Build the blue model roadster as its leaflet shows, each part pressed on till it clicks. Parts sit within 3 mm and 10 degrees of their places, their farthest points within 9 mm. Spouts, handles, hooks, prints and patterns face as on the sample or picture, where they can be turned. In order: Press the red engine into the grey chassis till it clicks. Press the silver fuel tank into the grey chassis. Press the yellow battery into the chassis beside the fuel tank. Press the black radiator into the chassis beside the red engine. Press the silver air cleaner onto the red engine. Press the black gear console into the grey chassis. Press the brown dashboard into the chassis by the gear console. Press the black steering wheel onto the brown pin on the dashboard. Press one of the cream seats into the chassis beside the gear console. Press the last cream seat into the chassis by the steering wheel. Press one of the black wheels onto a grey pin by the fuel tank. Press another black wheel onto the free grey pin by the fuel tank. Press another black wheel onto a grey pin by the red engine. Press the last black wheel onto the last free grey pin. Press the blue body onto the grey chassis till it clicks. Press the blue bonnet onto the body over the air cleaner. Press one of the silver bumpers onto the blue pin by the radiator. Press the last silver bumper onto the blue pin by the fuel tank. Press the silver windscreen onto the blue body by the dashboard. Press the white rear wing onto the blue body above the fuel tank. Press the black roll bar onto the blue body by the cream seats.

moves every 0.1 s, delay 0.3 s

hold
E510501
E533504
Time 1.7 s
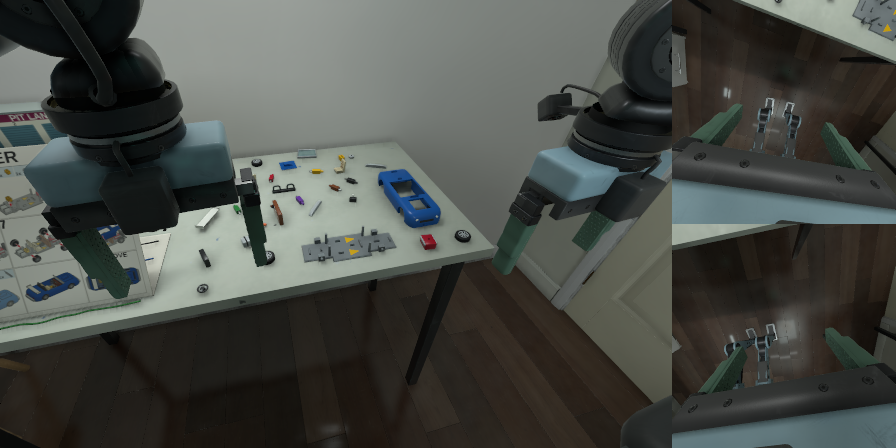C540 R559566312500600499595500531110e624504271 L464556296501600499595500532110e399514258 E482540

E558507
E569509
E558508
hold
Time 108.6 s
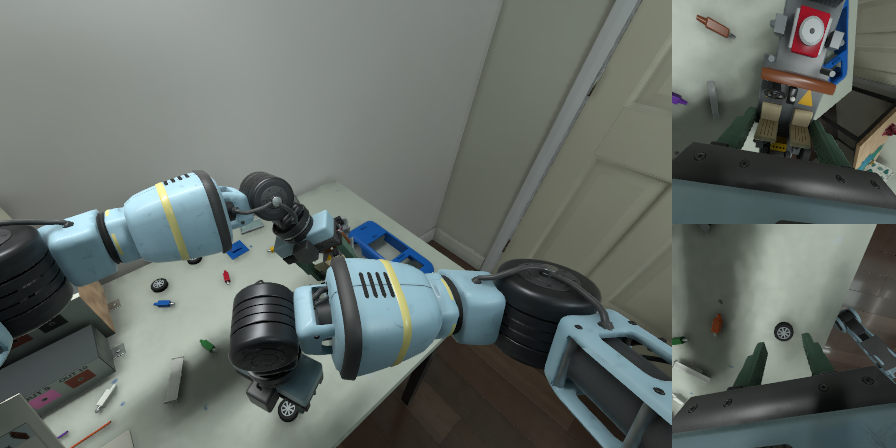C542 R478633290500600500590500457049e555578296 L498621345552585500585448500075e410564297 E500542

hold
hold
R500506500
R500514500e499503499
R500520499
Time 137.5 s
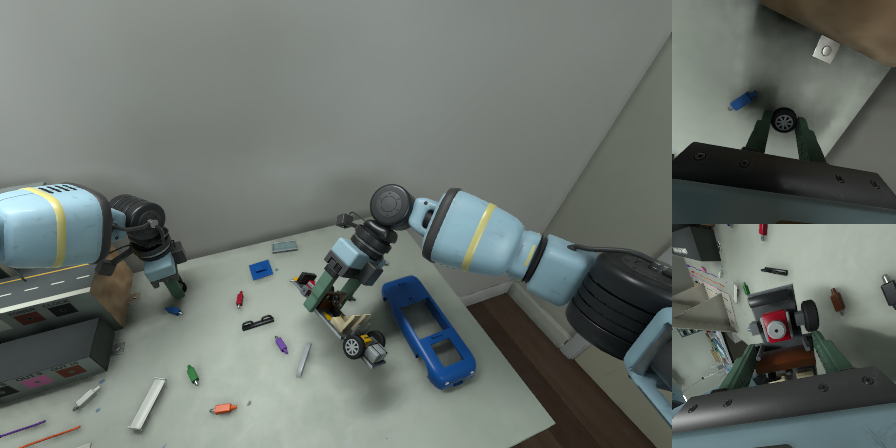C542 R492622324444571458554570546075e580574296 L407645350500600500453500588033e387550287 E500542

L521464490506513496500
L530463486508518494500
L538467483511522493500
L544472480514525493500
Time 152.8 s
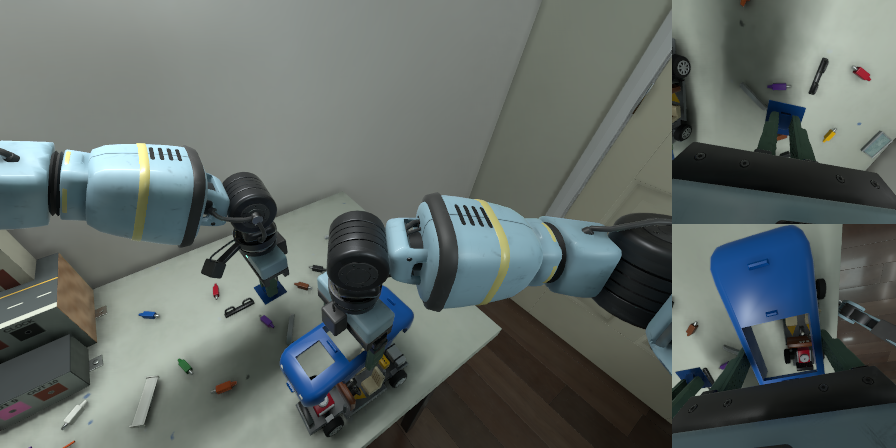C542 R504621309500600501562501421091e581562297 L464626338500600500438499579016e409536298 E500542

hold
hold
hold
hold
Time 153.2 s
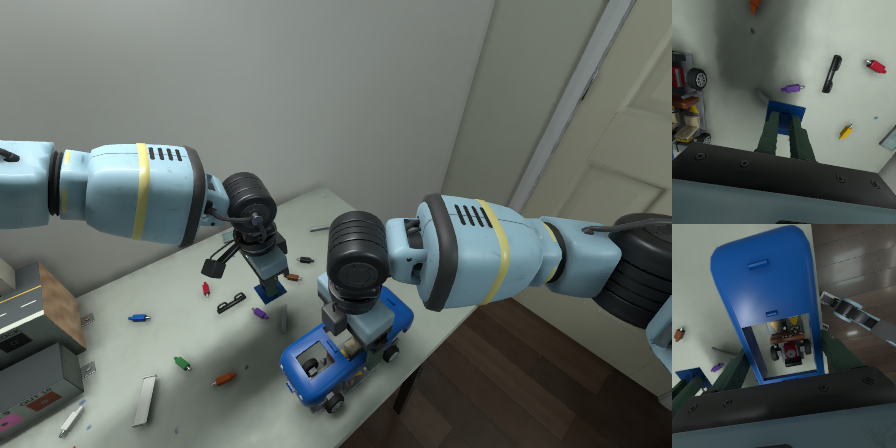C542 R504621309500600501562500421091e581562300 L464626338500600501438499579016e409536298 E500542

hold
hold
hold
R500504500
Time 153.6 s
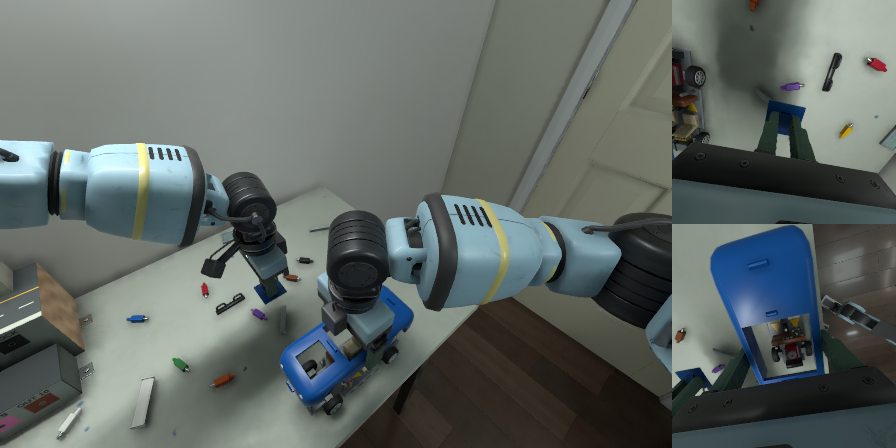C542 R504621309500600500562500421091e580562299 L464626337500600500438500579016e408536297 E500542

R501509500
R501513500
R501514501
R501512500
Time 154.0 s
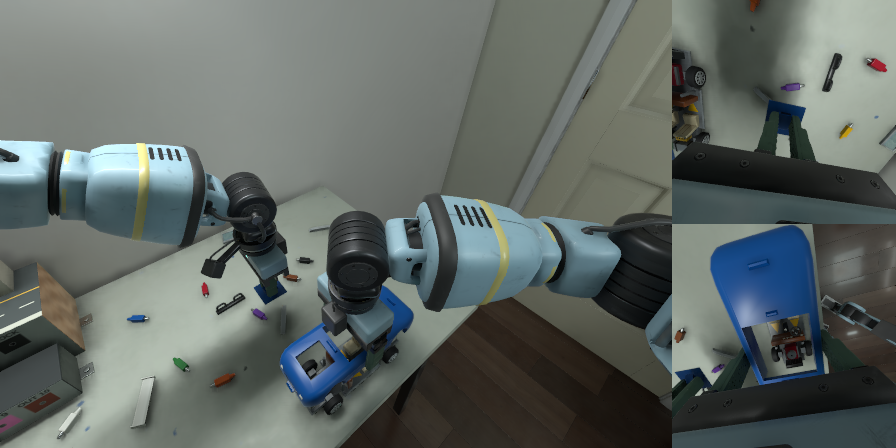C542 R504623309500600500562500421091e580563299 L464626337500600500438500579016e408536297 E500542

R501509500
R500506500
hold
hold
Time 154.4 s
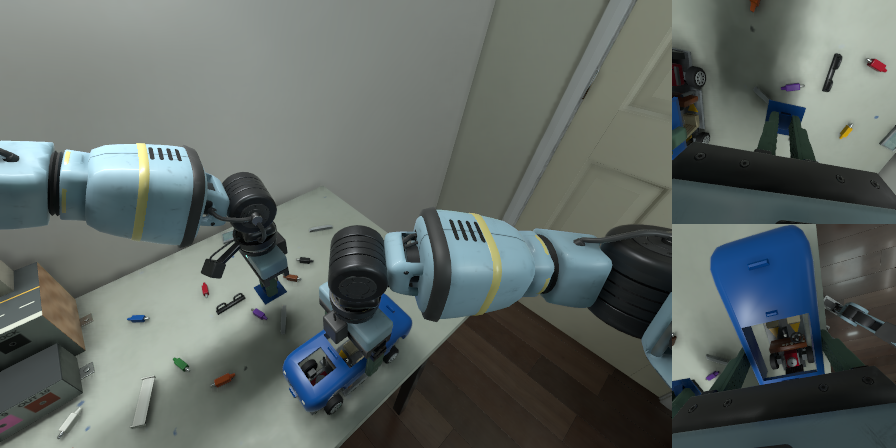C542 R504628309500600500562500421091e581566298 L464626337500600500438500579016e408536297 E500542

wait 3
R500500500
hold
hold
R500503500499500500500
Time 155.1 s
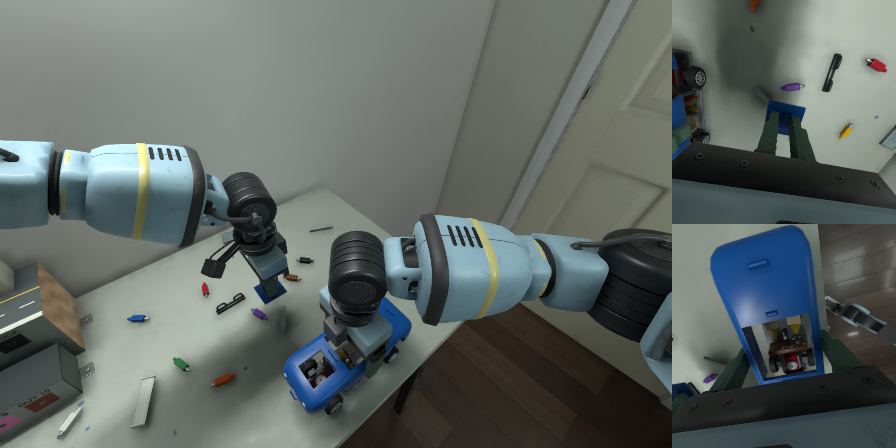C542 R504630309500600500562500421091e580566298 L464626337500600500438500579016e408536297 E500542

R500508500
R500514500
R501519500500499499500
R501520500
R500519500
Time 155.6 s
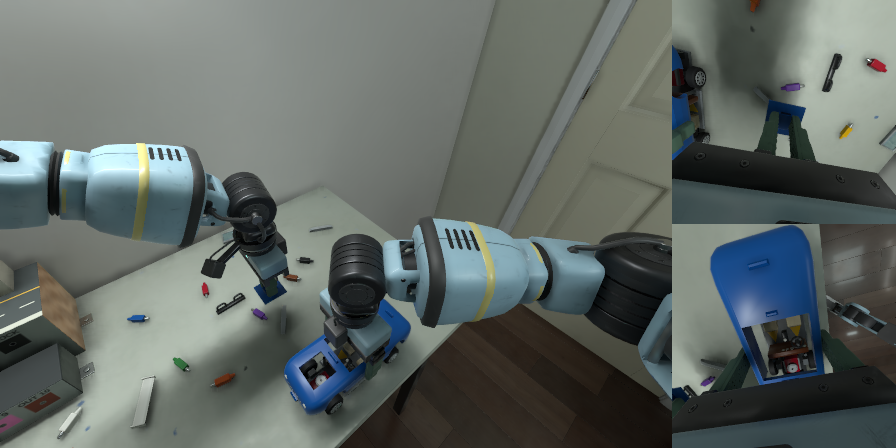C542 R504633309500600499562500421091e580569297 L464626337500600500438500579016e408536297 E500542

R499515500e498505499
R500512500e498503500
R500508500e499503499
R501509500e499504499
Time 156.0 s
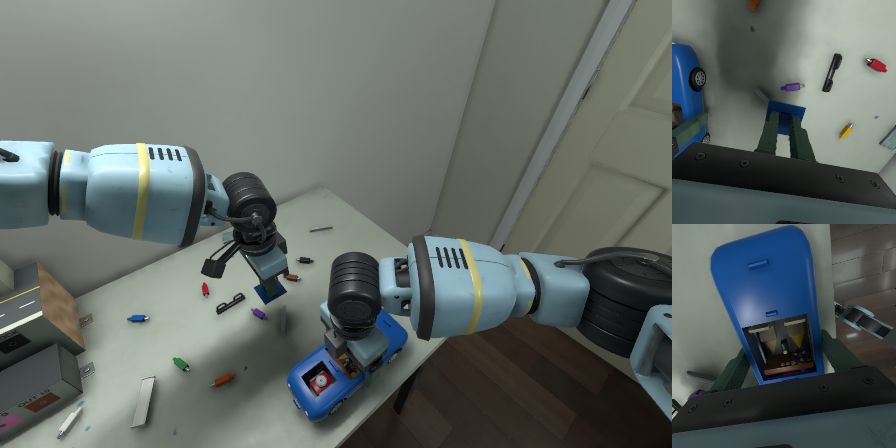C542 R504641309501600499562499422091e579572297 L464626337500600500438500579016e408536297 E500542

hold
hold
hold
R501504500
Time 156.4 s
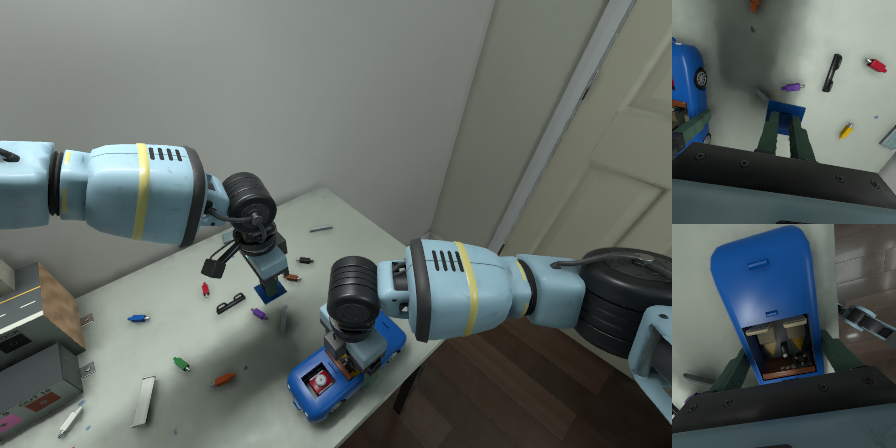C542 R504642309501600500562499422091e579572297 L464626337500600500438500579016e408536298 E500542

R501501500500500500510
R501500500500500500508
hold
hold
hold
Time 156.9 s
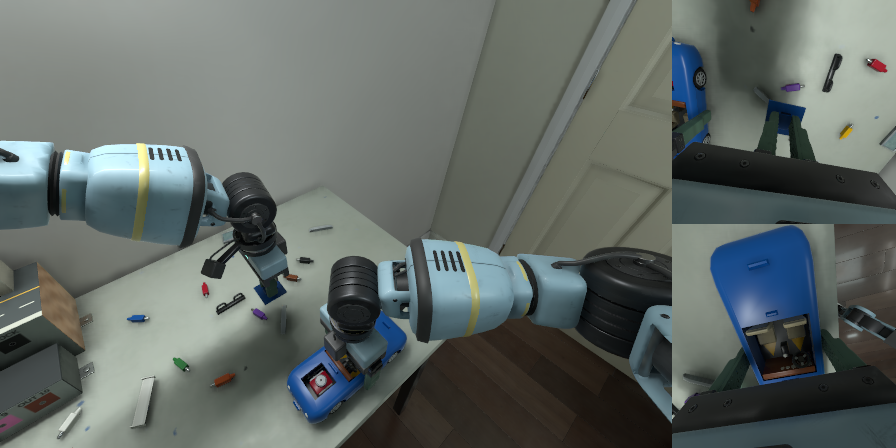C542 R504642309501600499562499422098e579572297 L464626337500600500438500579016e408536297 E500542

hold
hold
R500496500
R500490500
R500482500
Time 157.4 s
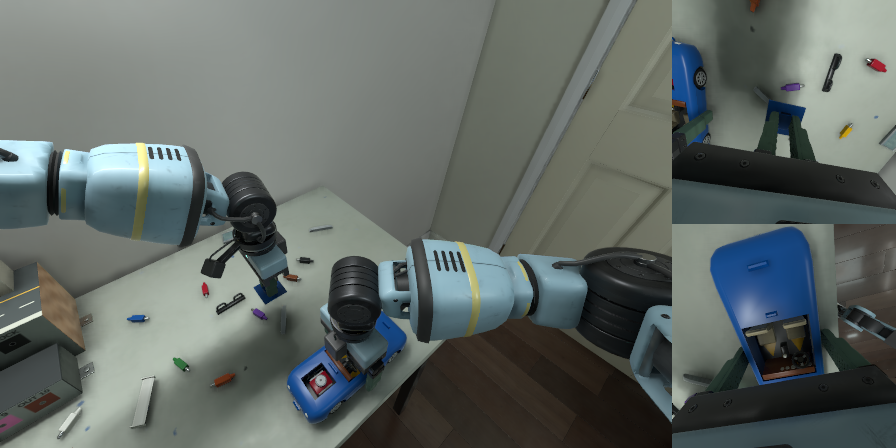C542 R504642309501600500562499422099e579572297 L464626337500600500438500579016e408536297 E500542

R501475500 L501500499
R508471500 L504498494
R518471499 L508496488
R533477500e532483494 L515495476
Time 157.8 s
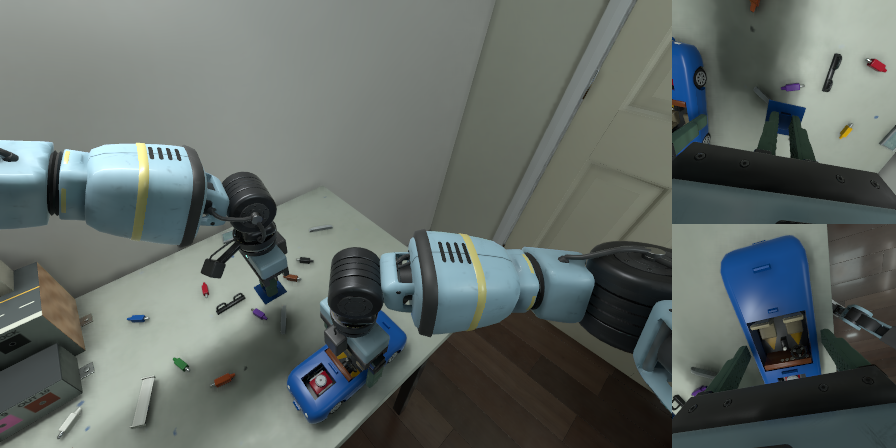C542 R505634309501600500562499422099e580569297 L464626337500600500438500579016e408536297 E500542

R545486500e543486487 L522494466
R556494500e551491478 L528495457
R562499500e555493471 L532497451
R561502499500500500500e552494468 L532503450
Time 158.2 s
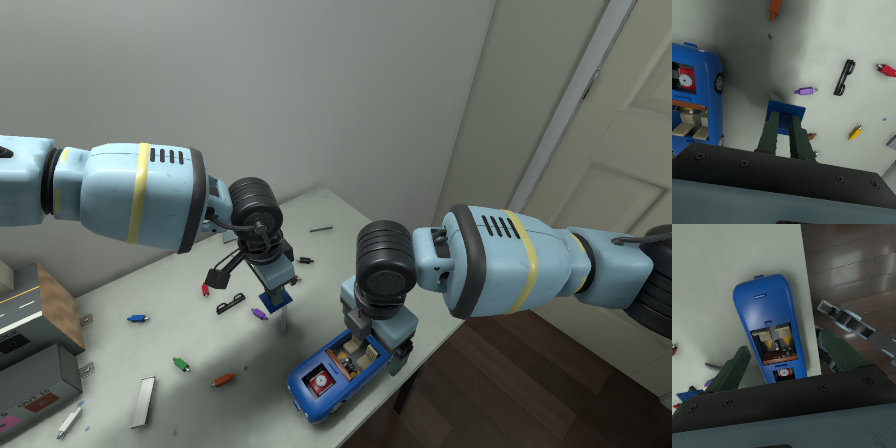C542 R515625309500600500562500422099e588563296 L469624329500600500438500579016e409534297 E500542

R554502499e544495468 L530507453
R537501500e528496477 L524510461
R520500501500500500500 L518511472
R508501501 L510511484
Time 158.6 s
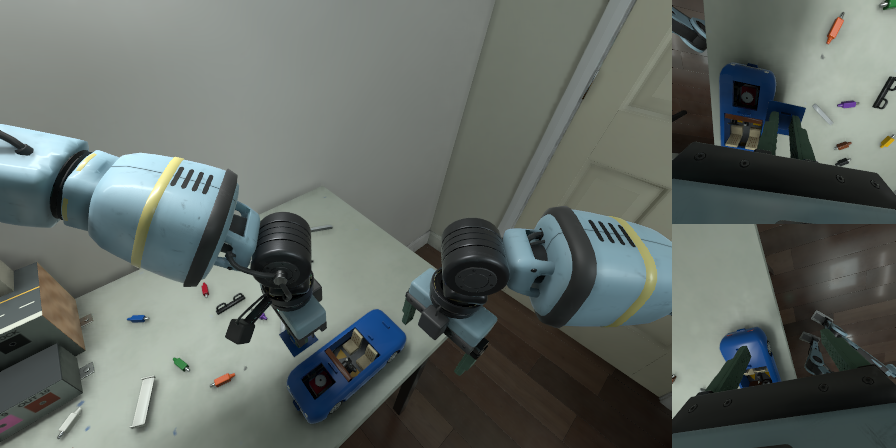C542 R541624309500600500562500422099e611560285 L482624309499600500438499579016e416530298 E500542

L504508493
L501506498
hold
L500501500
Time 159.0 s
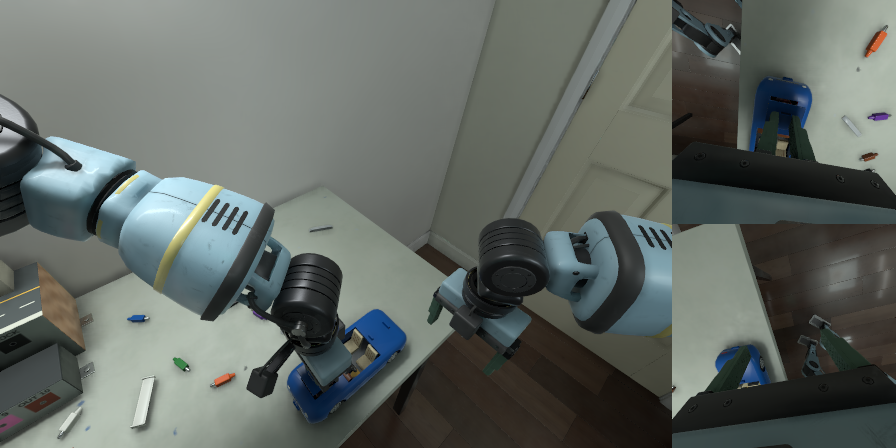C542 R549624309500600500562500422099e619559277 L489628298500600500438500579016e424531300 E500542

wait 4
L500502500
L500504500499500499500
L500505500
L500506500500499500500
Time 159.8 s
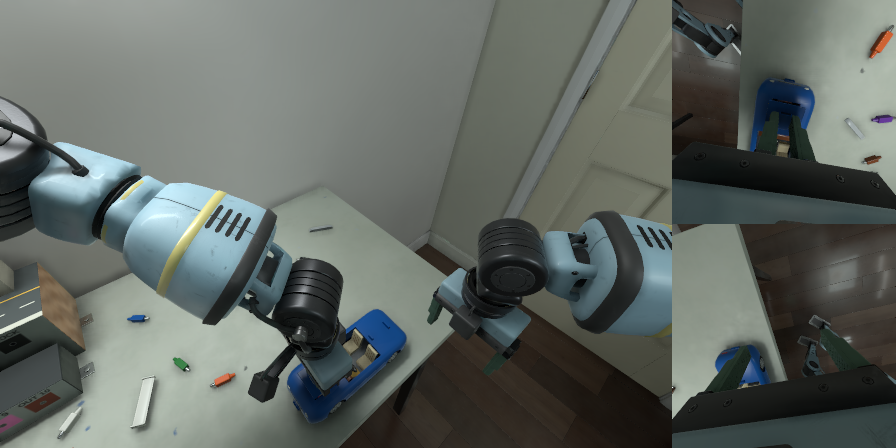C542 R549625309500600500562500422099e619559278 L489630298500600500438500579016e425533301 E500542

L500508500
L500510500
L500508500
L500509500
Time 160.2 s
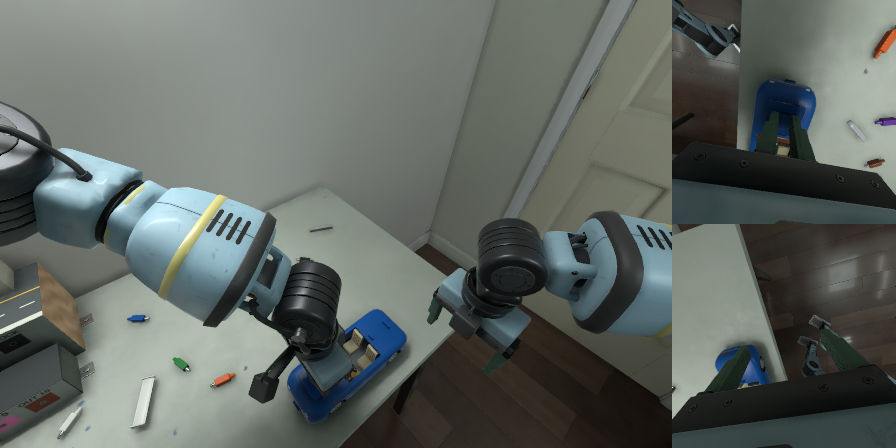C542 R549625309500600500562500422099e619559278 L489632298500600499438501578016e425534301 E500542

hold
hold
L500504500
L500500500499500500510
